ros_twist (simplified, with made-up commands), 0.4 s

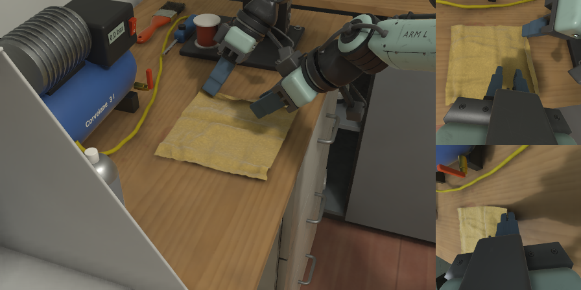R 534 -340 24, 51 33 -80, -7 -91 -42, 2. L 428 -246 56, 63 -31 -71, -44 -90 1, 24. Camera 404 461 541, 12 -77 -63, -99 -13 -2

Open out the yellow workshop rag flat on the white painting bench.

right_twist: {linear: {x: 0.000, y: 0.000, z: 0.000}, angular: {x: 0.00, y: 0.00, z: 0.00}}
right_gripper: {position: 0.002}
left_twist: {linear: {x: 0.081, y: 0.120, z: -0.045}, angular: {x: 0.00, y: 0.00, z: 0.00}}
left_gripper: {position: 0.024}
